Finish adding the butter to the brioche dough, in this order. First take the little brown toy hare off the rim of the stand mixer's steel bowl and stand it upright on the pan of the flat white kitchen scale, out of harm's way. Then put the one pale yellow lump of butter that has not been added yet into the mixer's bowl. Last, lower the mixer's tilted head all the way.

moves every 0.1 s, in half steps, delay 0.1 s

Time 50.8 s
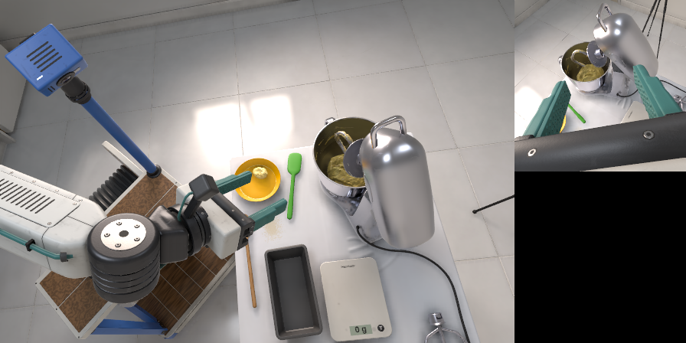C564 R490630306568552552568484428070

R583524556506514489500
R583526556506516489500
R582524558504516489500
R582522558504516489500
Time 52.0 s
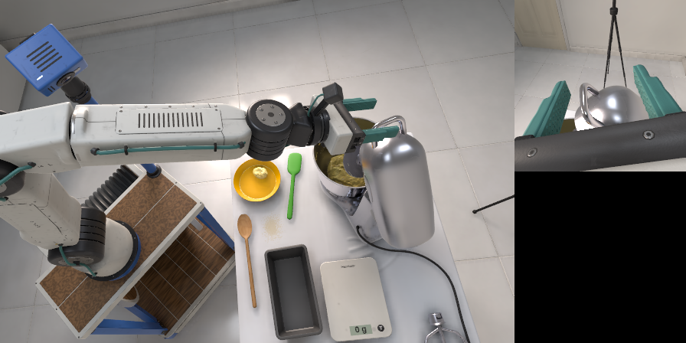C564 R544644346593531520527481406070

R575510568502530501500
R572512569503532503500
R567518568503532505500
R561522566502532507500
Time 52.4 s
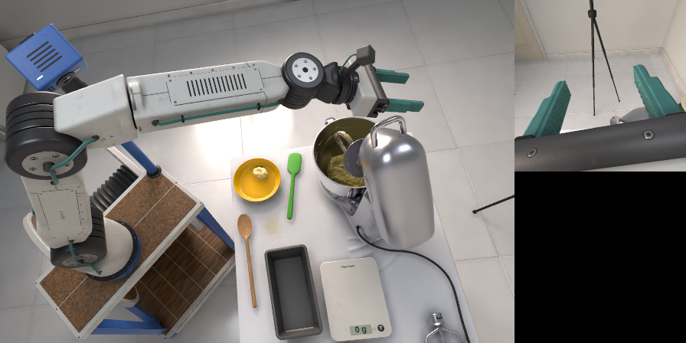C564 R560648361594533499505483402070

R549530562503534509500
R539540555503534511500
R529550547503534511500
R521560538501534509500
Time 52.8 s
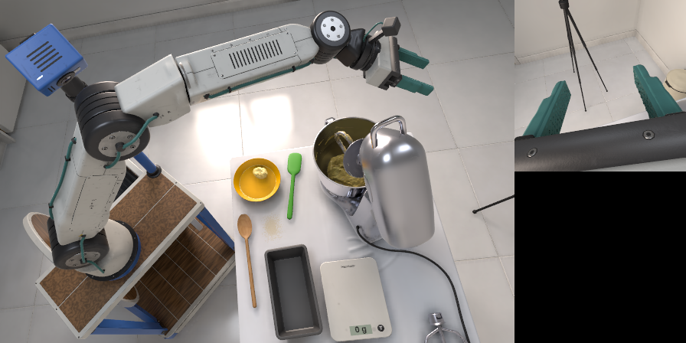C564 R569656373588542476480485403070

R511568531502534507500
R505572525503534505500
R500578519501534504500
R496584511501536503500
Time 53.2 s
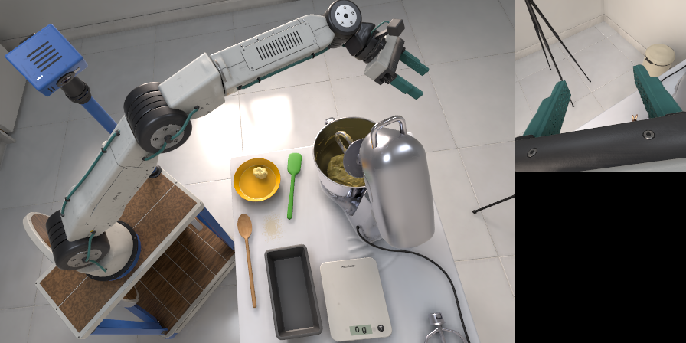C564 R571673379576546455456485411070

R490588505500536500500
R487592502498534499500
R486594491497534497500
R483598482497534497500
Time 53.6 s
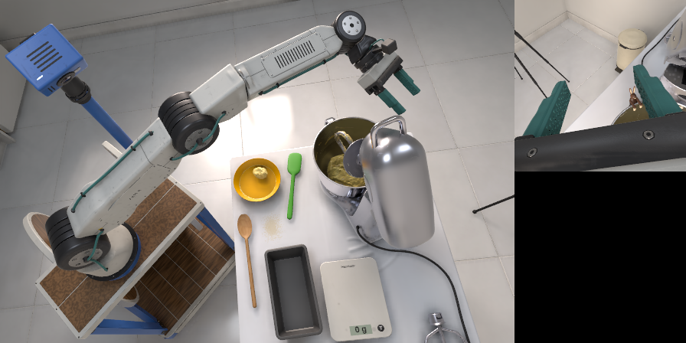C564 R568693379561546436434485426070

R486590472497528497500
R491576463497520497500
R495554463498512499500
R501534471
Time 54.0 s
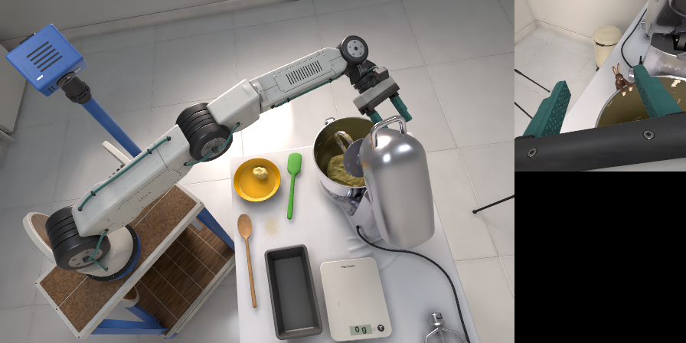C564 R566711372551543426423485438070

R502516480
R501506492
R500500500
hold
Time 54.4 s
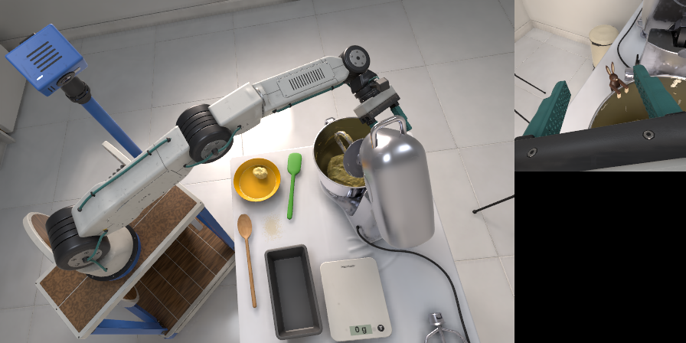C564 R566713370551543425423484438070

R500500500500500500472
R501506492
R502516480
R504526468501502503500
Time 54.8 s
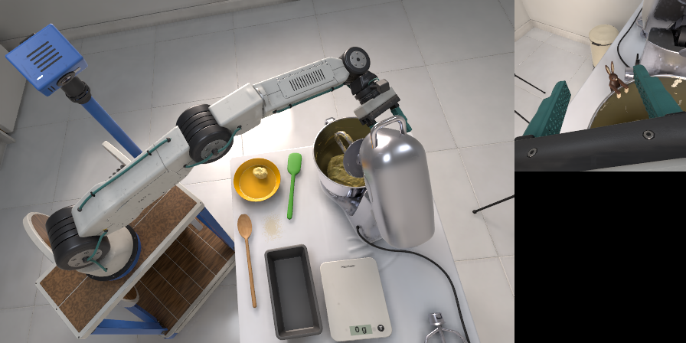C564 R567714367551543425423484439070

R505534459
R507536458
R508530467
R509524480
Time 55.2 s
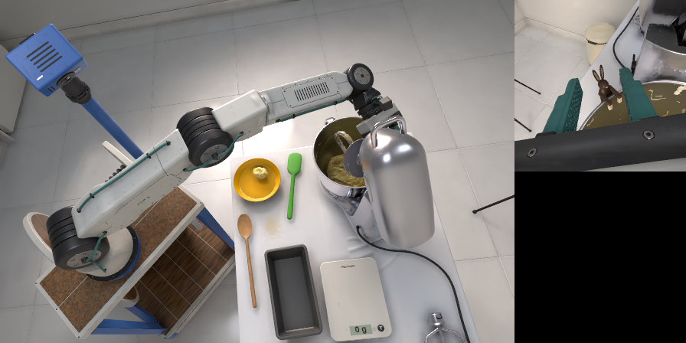C564 R568722359550544425422484439042

R507518485
R506512489
hold
hold
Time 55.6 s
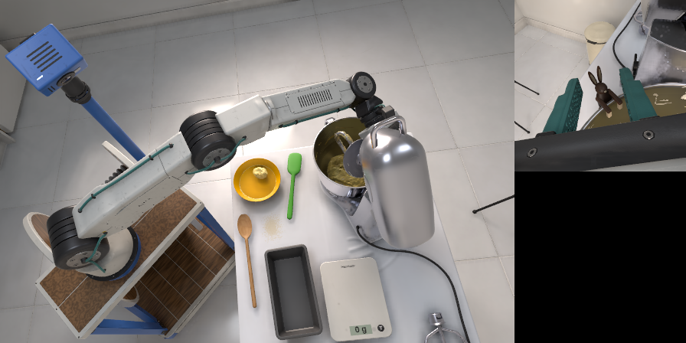C564 R570725357549544425422484439042

R499500502499500502468
hold
hold
hold
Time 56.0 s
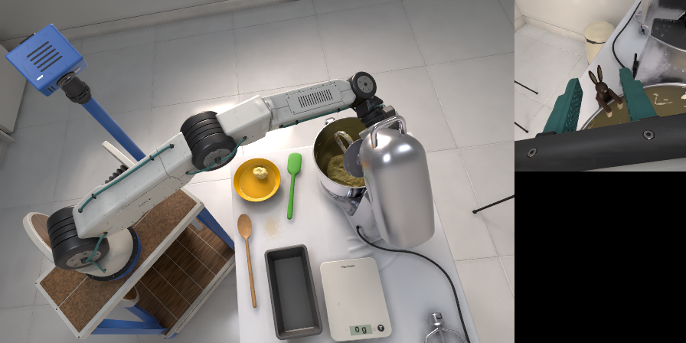C564 R570725357549545425422483439042

hold
hold
R500500500502500501497
hold
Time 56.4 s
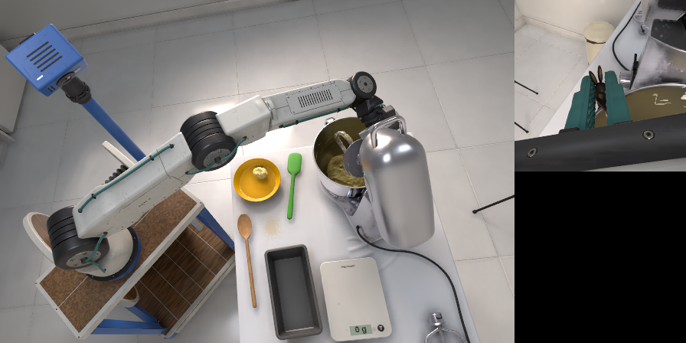C564 R570725357549545425422483439012

R500500500501500498497
R500500500501500498497
R500500500500500500497
R498500499499500502497
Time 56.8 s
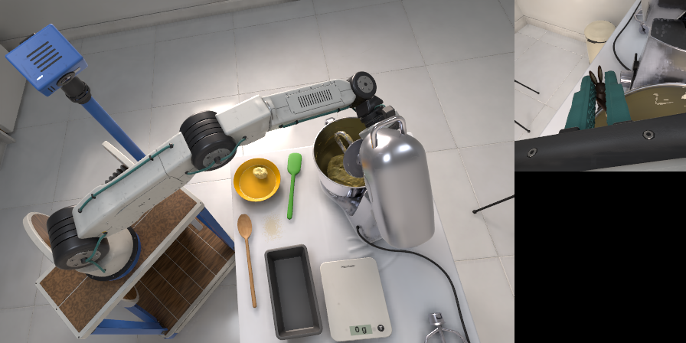C564 R570725357549545425422484439012

R498500499500500500497
R500500500500500500497
R500500500500500500497
R500500500500500500497
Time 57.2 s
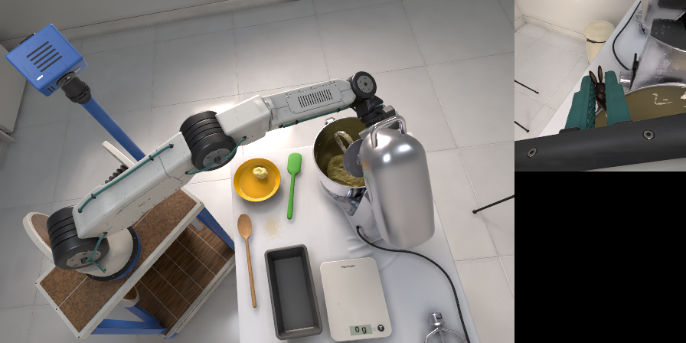C564 R570725357549545425422484439012

R503496499500500500497
R508490496500500500497
R510484495500500500505
R513480494
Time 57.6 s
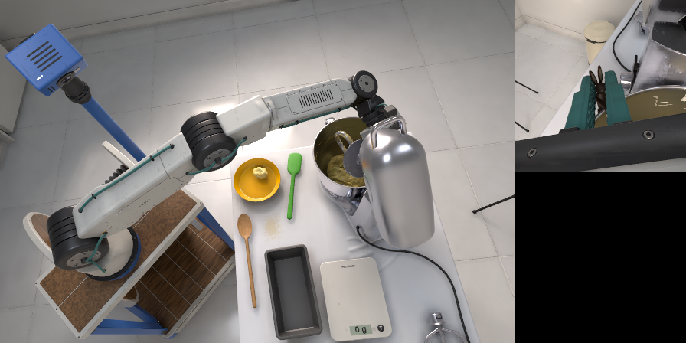C564 R571723357549545425422483439012

R516474495
R516468495
R514468494
R512476495
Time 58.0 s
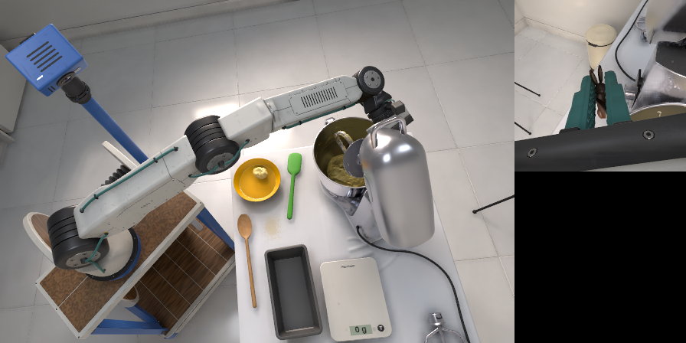C564 R574717355549545425422483439012

R508484496
hold
hold
R497498501
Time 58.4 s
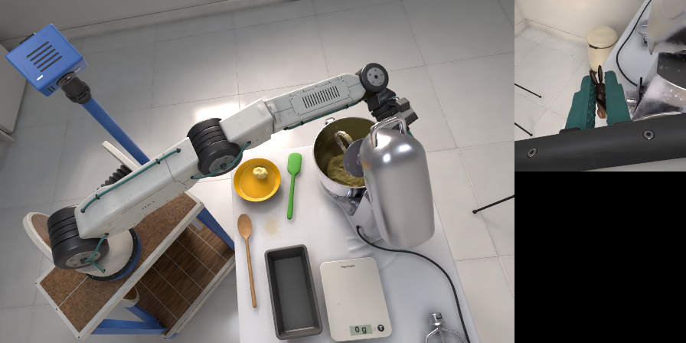C564 R575715355549545425422483439012

R491488510
R479476520501500503500
R462460532504502506500
R449450540506504508500
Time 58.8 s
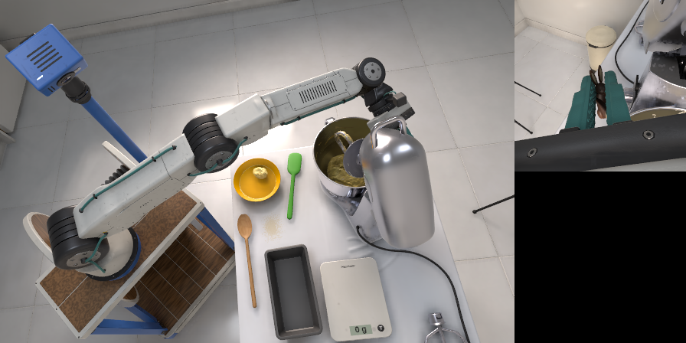C564 R571710359548547426422483439012

R439440546506504508500
R432438543505506510500
R422436534507508511500
R417440522506508513500
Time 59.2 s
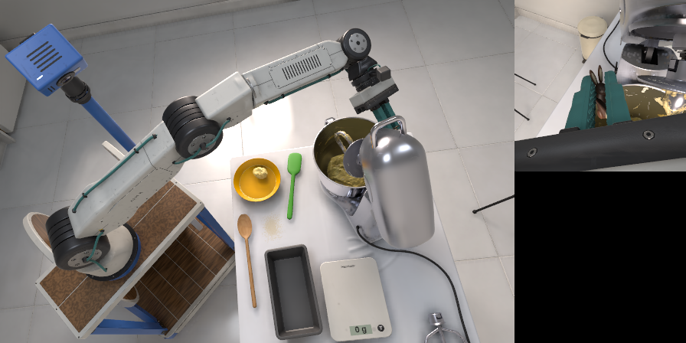C564 R555696368541553426421480441012

R410444507504510514500
R405456488503512516500
R405470468501512517500
R410486446501514517500
